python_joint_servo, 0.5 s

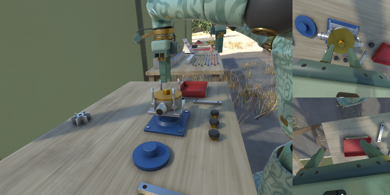R joints 146 58 -93 123 -103 130 -159, 399 -244 214, 0 0 -100, 0 100 0, 110. L joints 132 27 -100 73 -111 121 -1, 613 176 178, 0 0 -100, -9 -100 0, 42. Torso joints 166. Base. Camera 517 686 309, 30 -88 -36, -95 -28 -11
right.servo_j([2.552, 1.017, -1.623, 2.149, -1.796, 2.270, -2.768])
right.gripper.move(0.110)
left.servo_j([2.301, 0.473, -1.747, 1.273, -1.938, 2.108, -0.021])
left.gripper.move(0.042)
torso.move(0.166)
base.move(0.000, 0.000, 0.000)

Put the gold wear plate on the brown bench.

left.servo_j([2.208, 0.510, -1.730, 1.352, -1.958, 2.012, 0.070])
